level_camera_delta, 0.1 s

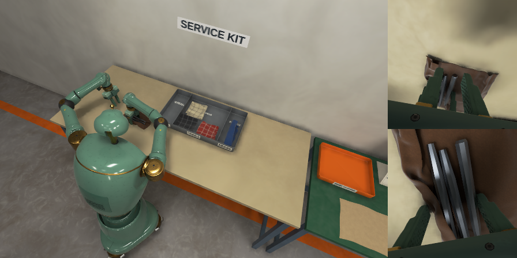R -354 1269 1072, 2 100 -1, 49 0 87, 71. L -487 1196 1160, 29 94 -17, 50 0 87, 28. Base. Camera 1287, 5 78 62, 100 -7 0

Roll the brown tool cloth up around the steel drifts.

R499500497500500500495 L500500500 B500500500
